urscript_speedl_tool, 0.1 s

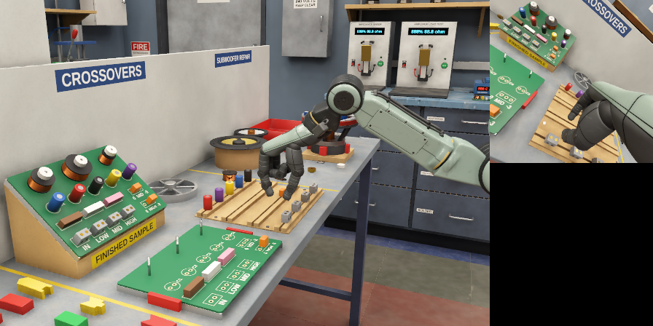R 76 352 982, -5 100 2, -87 -5 50, 10, tips 19 36 149, 21 77 150, 8 52 86, -13 48 79. Base. Camera 1279, 0 28 96, 100 0 0

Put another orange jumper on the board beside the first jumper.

speedl(in_tool([-0.222, 0.061, 0.007, 0.06, -0.06, -0.03]), a=5)
rq_move(232)
set_thumb([0.000, 0.000, 0.000])
set_index([0.000, 0.000, 0.000])
set_middle([0.000, 0.000, 0.000])
set_ring([0.000, 0.000, 0.000])
set_base([0.000, 0.000, 0.00])
